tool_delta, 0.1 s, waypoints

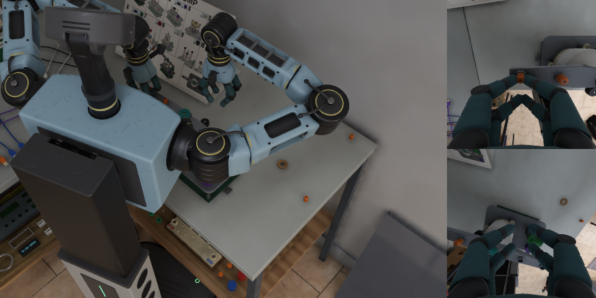R -13 971 890, -1 100 0, 92 0 -40, 19, tips 18 -17 131, 19 18 131, -19 18 131, -19 -18 131. L -225 1017 945, 1 100 2, 72 0 -69, 5, tips 19 9 130, 19 -12 130, -19 -4 130, -19 6 130. Base. Camera 1230, 0 81 59, 100 0 0

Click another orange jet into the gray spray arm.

R501500500500500500499t500500500i500500500m500499500r500501500 L500500499500499500495t500475485i500540470m500537468r500464469 B500500500
